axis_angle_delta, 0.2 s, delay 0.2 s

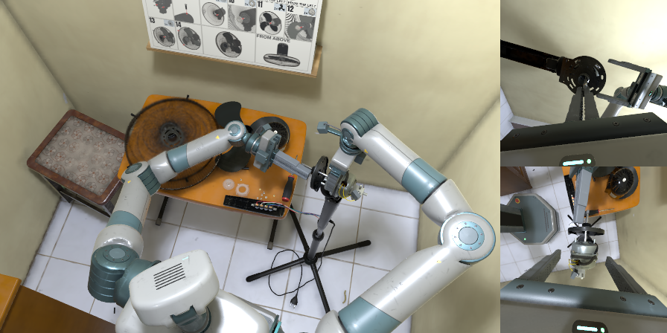R 605 -156 1057, 0 3 -100, 99 -16 0, 111. L 591 -59 988, -17 -99 0, 41 -7 91, 5. Base. Camera -2 -182 2259, 39 20 -90, 41 -91 -3

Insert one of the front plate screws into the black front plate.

right position: 0.2 -0.6 -1.0; rotation: -0.99 -0.09 -0.13 1.5
left position: 0.0 -0.1 0.0; rotation: 0.41 0.85 -0.32 0.1; gripper: 0.6
base: 0.0 0.0 0.0
